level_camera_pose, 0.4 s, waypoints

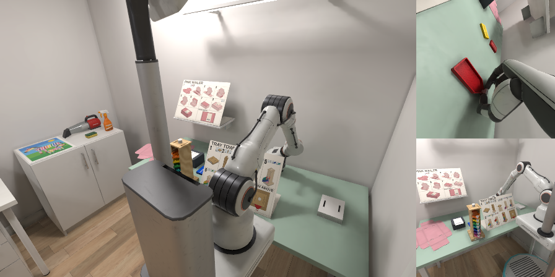R 406 752 1101, 29 92 28, -70 0 71, 9, tips 26 45 154, 26 86 156, 9 65 89, -15 61 79, -31 60 72. Base. Camera 1561, -2 42 91, 100 5 0
R601688525529592528430500571009t500500500i500500500m500500500r500500500l500500500 B500500500

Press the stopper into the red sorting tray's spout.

R601686525t499500500i499503500m500497514r500498509l501497507 B500501500
